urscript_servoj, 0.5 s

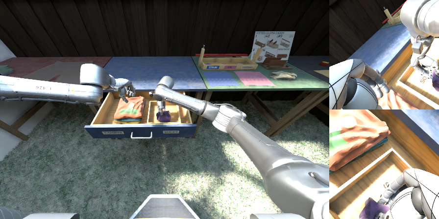R joints 62 19 -58 83 55 -88 53, 657 25 742, -43 -6 -90, 87 24 -43, 8, tips 17 38 134, 25 62 135, 7 64 135, -11 59 132. L joints 87 76 -96 129 44 -45 74, 622 202 908, 10 -4 -99, -93 36 -10, 35, tips 14 -25 135, 25 -76 136, 6 -76 135, -12 -77 132. Torso joints 601. Base. Head 0 45. Camera 137 2 1302, 70 0 -71, 0 -100 0
servoj([1.0827, 0.3368, -1.0122, 1.4425, 0.9575, -1.5280, 0.9281]) # right
rq_move(234) # right
set_thumb([0.017, 0.038, 0.134]) # right
set_index([0.025, 0.062, 0.135]) # right
set_middle([0.007, 0.064, 0.135]) # right
set_ring([-0.011, 0.059, 0.132]) # right
servoj([1.5117, 1.3297, -1.6826, 2.2512, 0.7593, -0.7923, 1.2946]) # left
rq_move(169) # left
set_thumb([0.014, -0.025, 0.135]) # left
set_index([0.025, -0.076, 0.136]) # left
set_middle([0.006, -0.076, 0.135]) # left
set_ring([-0.012, -0.077, 0.132]) # left
set_torso([0.601])
set_base([0.000, 0.000, 0.0000])
set_head([0.0017, 0.7855])

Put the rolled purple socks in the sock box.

servoj([1.0871, 0.2995, -1.0288, 1.3396, 0.9449, -1.4712, 0.8841]) # right
rq_move(255) # right
set_thumb([0.018, 0.048, 0.131]) # right
set_index([0.024, 0.057, 0.133]) # right
set_middle([0.006, 0.061, 0.133]) # right
set_ring([-0.011, 0.059, 0.131]) # right
rq_move(168) # left
set_head([-0.0011, 0.7843])
